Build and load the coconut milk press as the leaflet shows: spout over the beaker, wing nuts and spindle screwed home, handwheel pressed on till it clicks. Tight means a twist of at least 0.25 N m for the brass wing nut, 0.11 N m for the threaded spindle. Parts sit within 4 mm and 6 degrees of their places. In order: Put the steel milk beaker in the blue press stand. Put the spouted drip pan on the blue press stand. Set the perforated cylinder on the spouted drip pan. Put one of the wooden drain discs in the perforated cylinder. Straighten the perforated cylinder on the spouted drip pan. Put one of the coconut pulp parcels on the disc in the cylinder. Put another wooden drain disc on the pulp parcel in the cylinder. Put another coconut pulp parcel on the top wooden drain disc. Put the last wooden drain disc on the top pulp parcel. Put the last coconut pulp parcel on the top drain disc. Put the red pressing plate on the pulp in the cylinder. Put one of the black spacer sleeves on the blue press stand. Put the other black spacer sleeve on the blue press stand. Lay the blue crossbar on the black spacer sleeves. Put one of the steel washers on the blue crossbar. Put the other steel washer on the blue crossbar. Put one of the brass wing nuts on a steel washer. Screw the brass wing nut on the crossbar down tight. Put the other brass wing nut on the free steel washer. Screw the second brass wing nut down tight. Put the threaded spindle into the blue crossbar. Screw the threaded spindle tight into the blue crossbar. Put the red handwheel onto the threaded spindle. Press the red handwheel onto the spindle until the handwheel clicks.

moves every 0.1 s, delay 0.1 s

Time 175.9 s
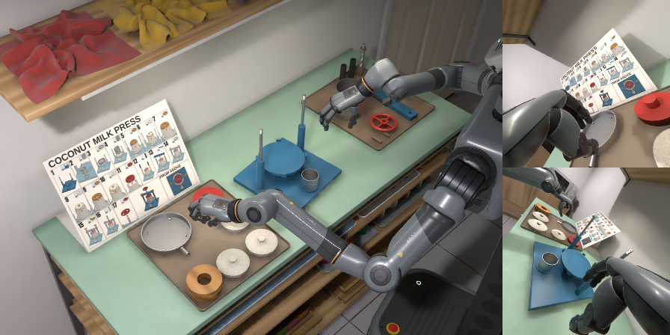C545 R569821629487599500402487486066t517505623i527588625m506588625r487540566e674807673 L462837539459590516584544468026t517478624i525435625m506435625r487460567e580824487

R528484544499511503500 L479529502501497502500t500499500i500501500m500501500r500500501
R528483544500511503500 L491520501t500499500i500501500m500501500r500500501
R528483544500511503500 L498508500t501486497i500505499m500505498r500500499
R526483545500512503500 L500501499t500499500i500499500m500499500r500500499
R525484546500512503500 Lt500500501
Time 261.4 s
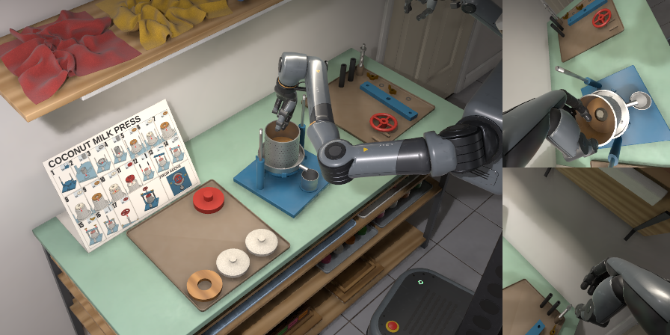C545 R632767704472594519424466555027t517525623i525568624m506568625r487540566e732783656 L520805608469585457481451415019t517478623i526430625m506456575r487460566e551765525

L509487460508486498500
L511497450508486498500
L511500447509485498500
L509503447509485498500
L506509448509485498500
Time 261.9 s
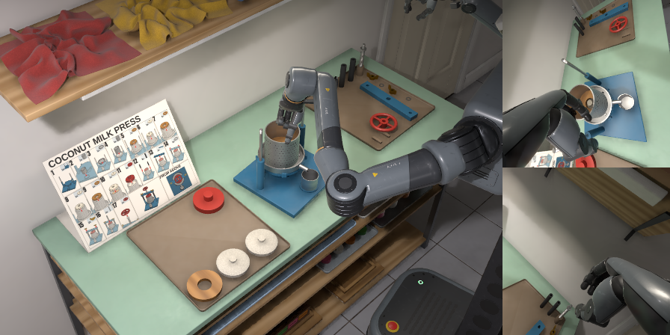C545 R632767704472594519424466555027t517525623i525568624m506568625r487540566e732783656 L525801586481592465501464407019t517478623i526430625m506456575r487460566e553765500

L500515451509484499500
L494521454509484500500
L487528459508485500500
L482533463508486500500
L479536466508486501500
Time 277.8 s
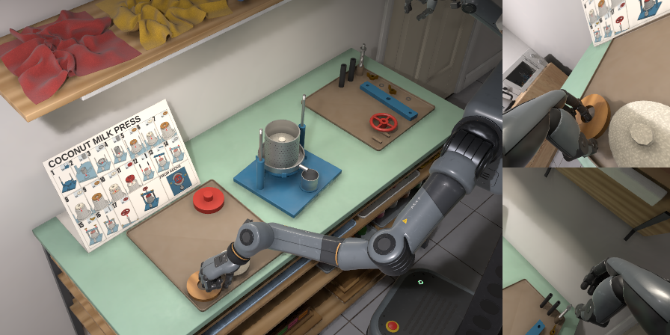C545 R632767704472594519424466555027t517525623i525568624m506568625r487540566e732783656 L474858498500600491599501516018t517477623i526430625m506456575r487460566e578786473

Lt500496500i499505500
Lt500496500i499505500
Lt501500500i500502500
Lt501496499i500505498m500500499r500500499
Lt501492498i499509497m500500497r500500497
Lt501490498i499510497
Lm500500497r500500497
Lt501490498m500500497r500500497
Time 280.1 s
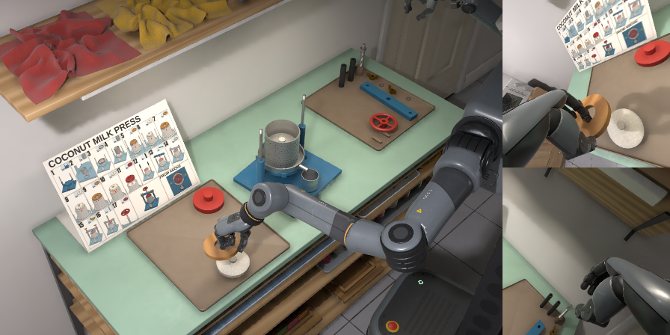C545 R632767704472594519424466555027t517525623i525568624m506568625r487540566e732783656 L488824511505599484597491479013t516474623i525434625m506455563r486457556e581759459

L523456524498519494500
L523457525497519494500
L523462529497519495500
L523469533497518495500
L522477538496518496500e488478511
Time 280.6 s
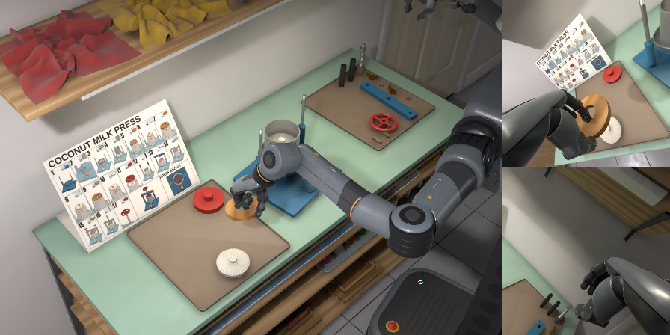C545 R632767704472594519424466555027t517525623i525568624m506568625r487540566e732783656 L499804523507597477585482450013t516474623i525434625m506455563r486457556e581749459

L522483542496519496500e484482515
L521491545496518496500e480506516
L521496549496518497500
L521499552496518497500
L521500552495519498500
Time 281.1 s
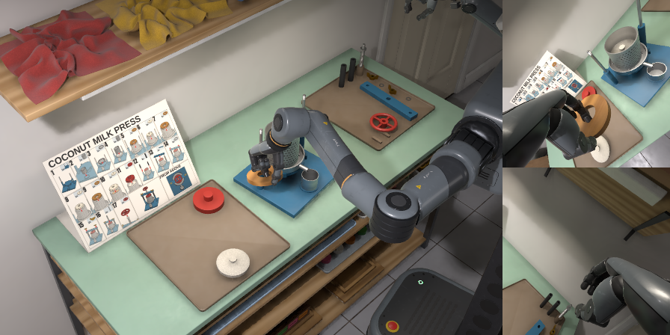C545 R632767704472594519424466555027t517525623i525568624m506568625r487540566e732783656 L512797548504594466560471425013t516474623i525434625m506455563r486457556e568752470

L521500553496519498500t503490498i499510497
L521499553496518498500
L517499553495518498500
L512500553495519498500
L504500553496519499500
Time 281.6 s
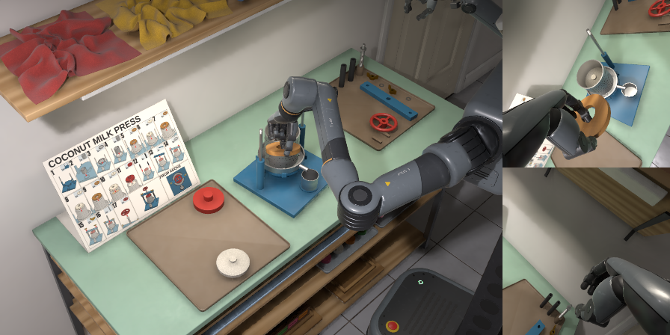C545 R632767704472594519424466555027t517525623i525568624m506568625r487540566e732783656 L522797576494591458530462413013t516474623i525434625m506455563r486457556e555763495

L498500553496518500500
L494500552495518500500
L492501550495517500500
L493507537497513500500
L496513520499507501500
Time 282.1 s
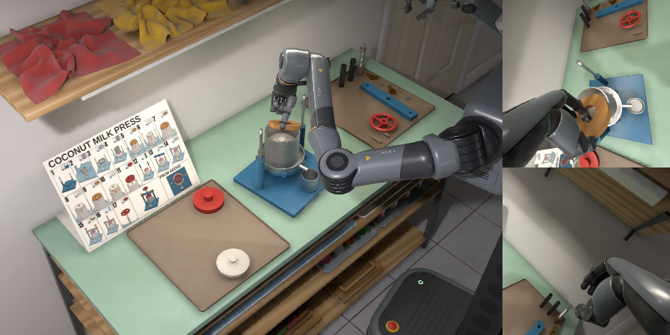C545 R632767704472594519424466555027t517525623i525568624m506568625r487540566e733783656 L520797604481587454500453412013t516474623i525434625m506455563r486457556e550763523

L498510506501503501500
L498503500
hold
hold
hold
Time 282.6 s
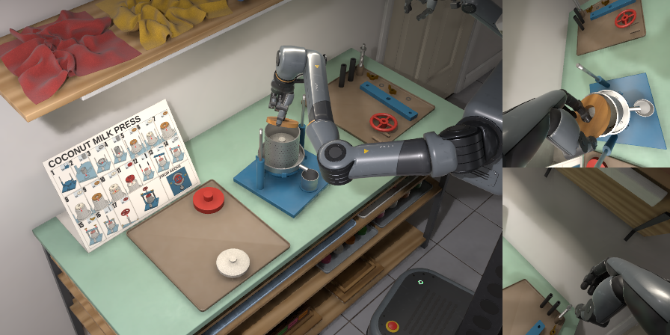C545 R632767704472594519424466555027t517525623i525568624m506568625r487540566e732783656 L519801606478586455497453412013t516474623i525434625m506455563r486457556e551764525

hold
hold
hold
hold
L501510499500500499500
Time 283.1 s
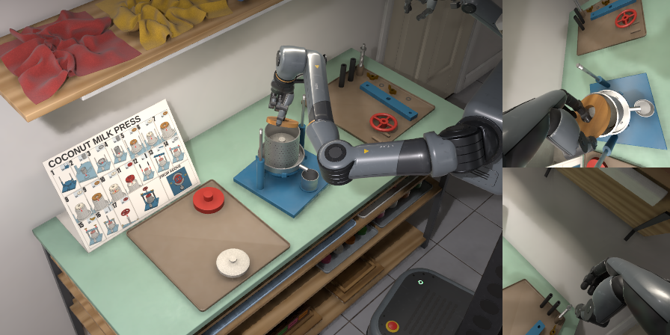C545 R632767704472594519424466555027t517525623i525568624m506568625r487540566e732783656 L519801607478587455497453412013t516474623i525434625m506455563r486457556e551764524

L501519499501499499500
L501522499501499499500
L500520499
L500518499501500499500
L501515500
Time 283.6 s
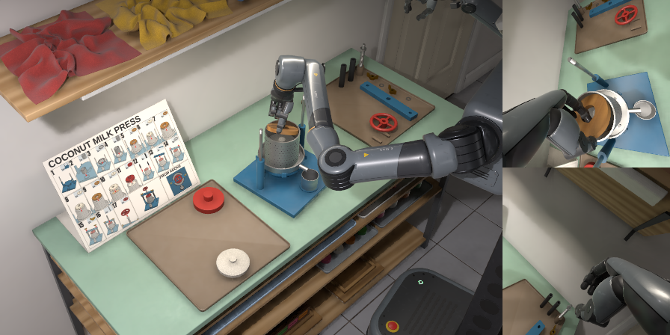C545 R632767704472594519424466555027t517525623i525568624m506568625r487540566e732783656 L519810606480587455497454411013t516474623i525434625m506455563r486457556e552769523

L501509500
hold
L500499500
hold
hold
hold
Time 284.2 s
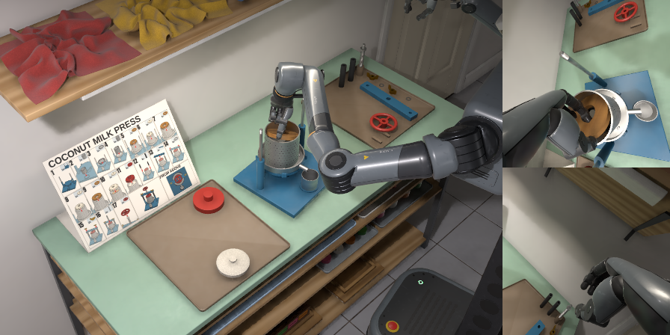C545 R632767704472594519424466555027t517525623i525568624m506568625r487540566e732783656 L519813606481588456497455411013t516474623i525434625m506455563r486457556e552770523

Lt501495499i499505499
Lt500501500i500501500
Li500499500
Lt500502500i500499500
Lt500502500i500498500
Lt500503500i500497500
Lt500502500m500500501r500500501
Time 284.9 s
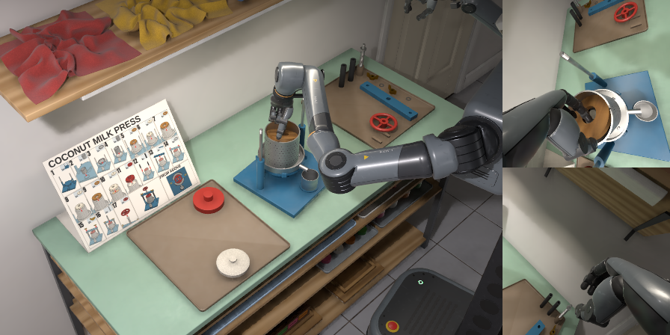C545 R632767704472594519424466555027t517525623i525568624m506568625r487540566e732783656 L519813606481588456497455411017t516477623i525431625m506455563r486457556e552770523

Lm500501505r500501505
Lt501500500m500500506
Lm500500506r500501505
Lm500500506r500501505
Lm500500505r500501505
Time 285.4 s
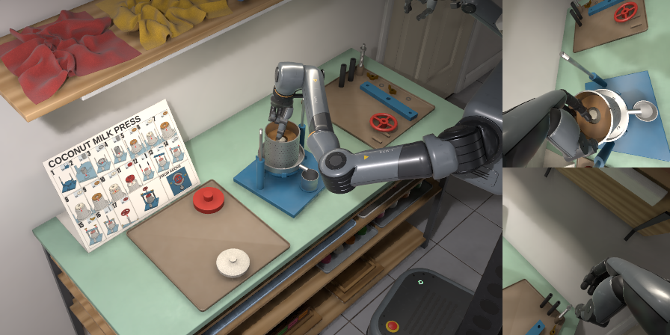C545 R632767704472594519424466555027t517525623i525568624m506568625r487540566e732783656 L519813606481588456497455411019t517478623i526429625m506456570r487459562e552770523

Lm500500504
Lm500500502
hold
L500497501
L501491502
L501482503500499500500
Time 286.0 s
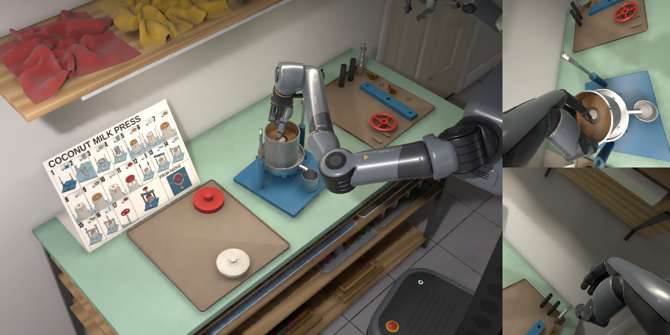C545 R632767704472594519424466555027t517525623i525568624m506568625r487540566e732783656 L519813606481588456497455411019t517478623i526429625m506456574r487459566e552769523

L501474504501497500500
L500472494503494500500
L500476477505491500500e498492472
L499486460506488500500
L498493449506487500500
